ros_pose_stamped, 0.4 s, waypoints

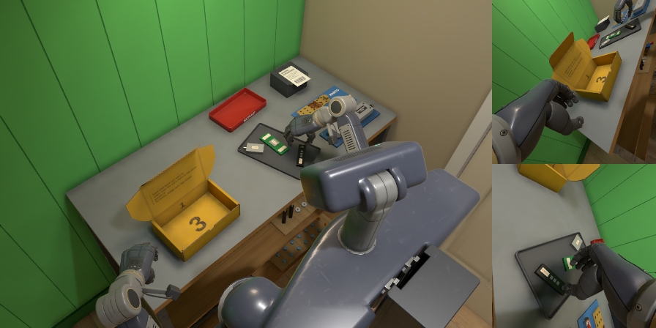R 497 -400 78, 15 -15 -98, 71 70 0, 39, tips 14 20 124, 21 74 126, 4 74 125, -13 74 122, -28 76 110. L 400 268 175, 20 -17 -97, -73 63 -26, 30, tips 15 -24 124, 21 -70 126, 4 -69 125, -13 -71 122, -28 -72 109. Base. Camera -107 391 1147, 48 -42 -77, -67 -74 -1
right_pose: {position: {x: 0.4971, y: -0.3999, z: 0.0781}, orientation: {x: 0.385, y: 0.917, z: -0.040, w: 0.099}}
right_gripper: {position: 0.0387}
right_thumb: {thumb_x: 0.0144, thumb_y: 0.0202, thumb_z: 0.1244}
right_index: {index_x: 0.0215, index_y: 0.0741, index_z: 0.1258}
right_middle: {middle_x: 0.0039, middle_y: 0.0737, middle_z: 0.1254}
right_ring: {ring_x: -0.0126, ring_y: 0.0745, ring_z: 0.1217}
right_little: {little_x: -0.0278, little_y: 0.0763, little_z: 0.1096}
left_pose: {position: {x: 0.3997, y: 0.2684, z: 0.1752}, orientation: {x: -0.415, y: 0.901, z: -0.118, w: 0.055}}
left_gripper: {position: 0.0303}
left_thumb: {thumb_x: 0.0155, thumb_y: -0.0244, thumb_z: 0.1238}
left_index: {index_x: 0.0209, index_y: -0.0701, index_z: 0.1255}
left_middle: {middle_x: 0.0038, middle_y: -0.0695, middle_z: 0.1250}
left_ring: {ring_x: -0.0127, ring_y: -0.0705, ring_z: 0.1218}
left_little: {little_x: -0.0276, little_y: -0.0723, little_z: 0.1092}
base: {forward: 0.0000, left: 0.0000, turn_left: 0.000}

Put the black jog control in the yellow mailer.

right_pose: {position: {x: 0.4831, y: -0.4031, z: 0.0799}, orientation: {x: 0.440, y: 0.892, z: -0.046, w: 0.096}}
right_gripper: {position: 0.0390}
right_thumb: {thumb_x: 0.0145, thumb_y: 0.0199, thumb_z: 0.1244}
right_index: {index_x: 0.0214, index_y: 0.0736, index_z: 0.1258}
right_middle: {middle_x: 0.0039, middle_y: 0.0740, middle_z: 0.1253}
right_ring: {ring_x: -0.0126, ring_y: 0.0748, ring_z: 0.1217}
right_little: {little_x: -0.0278, little_y: 0.0766, little_z: 0.1096}
left_pose: {position: {x: 0.4002, y: 0.2687, z: 0.1747}, orientation: {x: -0.416, y: 0.899, z: -0.121, w: 0.056}}
left_gripper: {position: 0.0302}
left_thumb: {thumb_x: 0.0155, thumb_y: -0.0242, thumb_z: 0.1238}
left_index: {index_x: 0.0207, index_y: -0.0704, index_z: 0.1251}
left_middle: {middle_x: 0.0038, middle_y: -0.0695, middle_z: 0.1249}
left_ring: {ring_x: -0.0128, ring_y: -0.0706, ring_z: 0.1218}
left_little: {little_x: -0.0277, little_y: -0.0724, little_z: 0.1091}
base: {forward: 0.0000, left: -0.0002, turn_left: 0.000}
